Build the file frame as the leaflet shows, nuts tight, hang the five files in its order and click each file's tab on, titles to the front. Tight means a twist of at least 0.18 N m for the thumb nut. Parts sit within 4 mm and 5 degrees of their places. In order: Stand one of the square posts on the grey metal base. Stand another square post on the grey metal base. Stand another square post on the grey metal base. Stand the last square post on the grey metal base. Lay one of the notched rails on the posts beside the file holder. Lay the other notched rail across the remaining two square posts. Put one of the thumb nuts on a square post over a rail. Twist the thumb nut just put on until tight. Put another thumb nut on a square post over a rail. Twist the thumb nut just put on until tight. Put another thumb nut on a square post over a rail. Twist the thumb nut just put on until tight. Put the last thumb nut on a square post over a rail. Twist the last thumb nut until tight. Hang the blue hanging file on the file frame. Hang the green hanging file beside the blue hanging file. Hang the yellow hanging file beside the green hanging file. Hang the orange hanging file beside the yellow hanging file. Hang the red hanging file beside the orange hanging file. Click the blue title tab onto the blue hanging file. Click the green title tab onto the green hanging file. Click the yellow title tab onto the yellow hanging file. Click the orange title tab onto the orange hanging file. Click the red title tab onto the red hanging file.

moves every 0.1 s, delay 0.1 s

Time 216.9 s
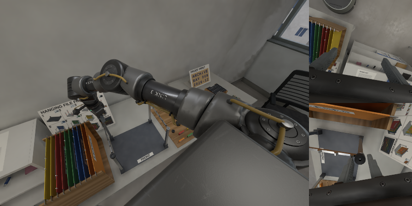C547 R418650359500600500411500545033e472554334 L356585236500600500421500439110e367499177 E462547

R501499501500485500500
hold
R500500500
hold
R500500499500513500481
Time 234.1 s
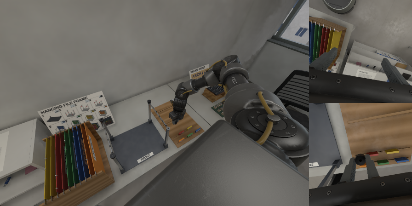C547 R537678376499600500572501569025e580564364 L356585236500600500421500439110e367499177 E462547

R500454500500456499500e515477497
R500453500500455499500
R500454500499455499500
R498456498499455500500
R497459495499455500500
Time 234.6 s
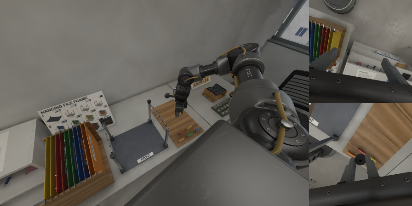C547 R537654376499600500503500600025e587553362 L356585236500600500421500439110e367499177 E462547

R494465490500455499500
R491471485500455499500
R486478479500456499500e492486504
R484484475499456500500
R480491469499456500500
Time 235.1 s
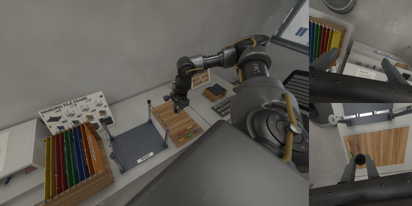C547 R532641367500600500431500572025e586547363 L356586236500600500421500439110e366499177 E462547

R478497465499456500500
R476499462500456500500
R477501462500458500500e465499511
R482507470499468500500e468502509
R488511480499478500500e476506506
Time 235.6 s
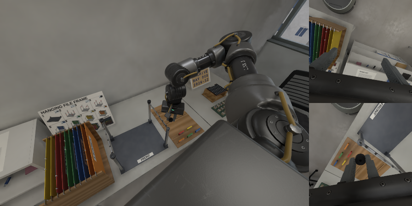C547 R520641349501600500400501505025e572545368 L356585236500600500421500439110e367499177 E462547

R494508490499489500500e487505503
R499504497e495503501
Re500500500
hold
hold
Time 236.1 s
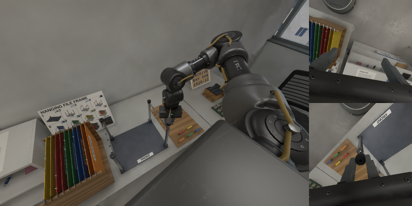C547 R519643347501600500400501499025e568546369 L356585236500600500421500439110e367499177 E462547

R500501499
R500502499
R500504499
R500505499
R500506498
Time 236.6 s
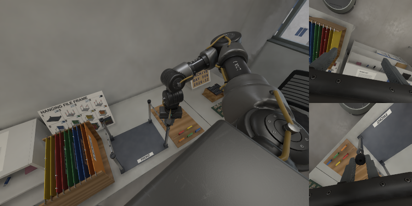C547 R519644347501600499400501499025e568548369 L356585236500600500421500439110e367499177 E462547

R500505498
R500505498
R500505498
R500505499
R500505500
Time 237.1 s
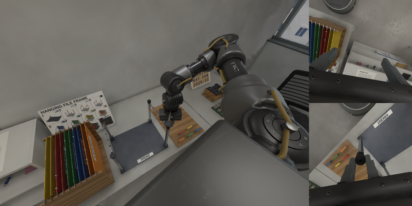C547 R519647346501600499400501499025e567550369 L356585236500600500421500439110e367499177 E462547

R500504500
R500504500
R500504500
R500504500
R500503500
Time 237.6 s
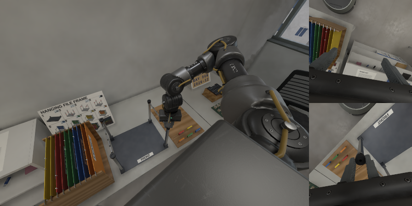C547 R519649346500600500400500499025e567551369 L356585236500600500421500439110e367499177 E462547

R500500500
hold
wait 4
R501500500500503500500
R501500500501522500500
R501500499501544500500
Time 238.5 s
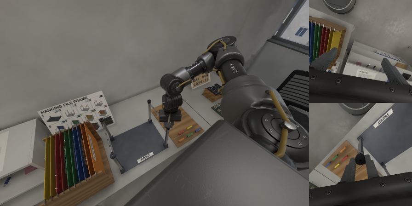C547 R519649346500600500400500503024e567551369 L356585236500600500421500439110e367499177 E462547

R500500499500556500500
R500500500500557500500e500500500
R500500500500558500500
R500500500500558500500
R500500500500559500500e501500500
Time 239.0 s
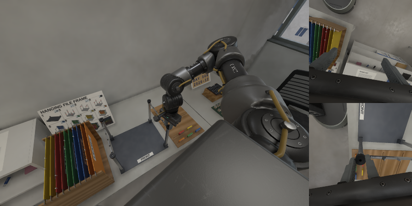C547 R519648346500600500445500584024e568551369 L356584236500600500421500439110e367499177 E462547

R500500500500558500500
R500500500501558500500
R500500500501557500500e498499500
R500500500500559500500
R500500501500558500500
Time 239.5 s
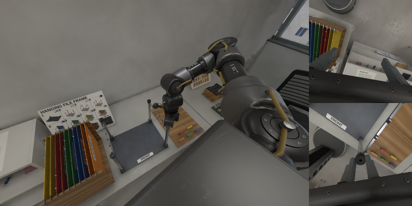C547 R519649346500600500542500591024e568552369 L356585236500600500421500439110e367499177 E462547

R500500500501558500500
R500500500501558500500e498499501
R500500500500559500500
R500500500500559500500
R500500500500558500500e498498500
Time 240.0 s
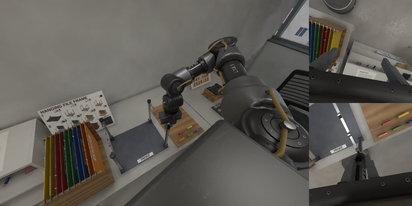C547 R519648346500600500600500501024e568552369 L356584236500600500421500439110e367499177 E462547

R500500500500558500500
R500500500500558500500
R500500500500559500500
R500500500500559500500
R500500500500559500500e500499501
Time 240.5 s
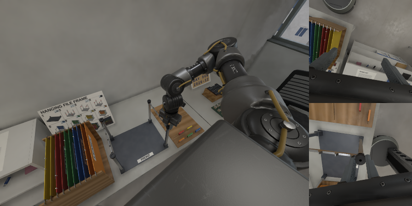C547 R519649346500600500562500421024e568552369 L356585236500600500421500439110e367499177 E462547

R500500500500558500500
R500500500500558500500
R500500500500559500500
R500500500500558500500e500500500
R500500500500558500500
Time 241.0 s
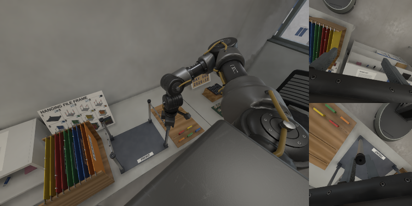C547 R519649346500600500456500410024e568552369 L356584236500600500421500439110e367499177 E462547

R500500500500554500500
R500500500501536500500e499498501
hold
hold
R500500500500500500500
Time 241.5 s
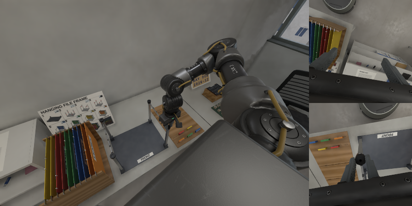C547 R519650346500600500417500444024e567553369 L356585236500600500421500439110e367499177 E462547

hold
R500500500500488500514
R501500500500466500509
R501500500500448500500
R500500500500441500500e500498501
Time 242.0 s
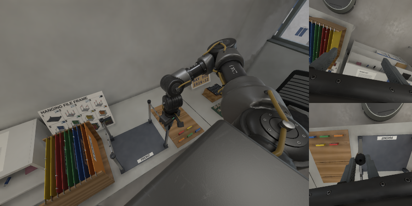C547 R519650346500600500446500416033e568553369 L356585236500600500421500439110e367499177 E462547

R499500500500441500500
R500500500500441500500
R500500500500441500500
R501500500500440500500e501499500
R500500500500441500500
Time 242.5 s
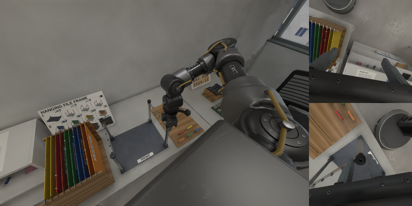C547 R519649346500600500535500406033e568553369 L356585236500600500421500439110e367499177 E462547

R500500500500441500500
R500500500500441500500e500499500
R500500500500441500500
R500499500500440500500
R500500500500440500500e499498500
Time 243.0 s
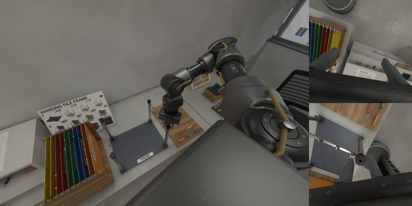C547 R519649346500600500599500483033e568552369 L356585236500600500421500439110e367499177 E462547

R501500500500441500500
R500500500500441500500
R500500500500441500500
R500500500500441500500e500500500
R500500500500440500500
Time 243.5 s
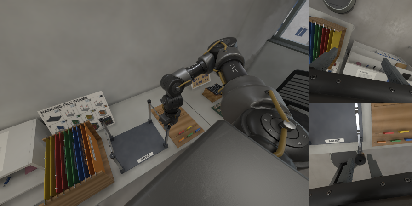C547 R519649346500600500565500576033e568552369 L356585236500600500421500439110e367499177 E462547

R500499500500441500500
R500499500500441500500e500498500
R500500500499440500500
R500500500499441500500
R500500500500441500500e500499501
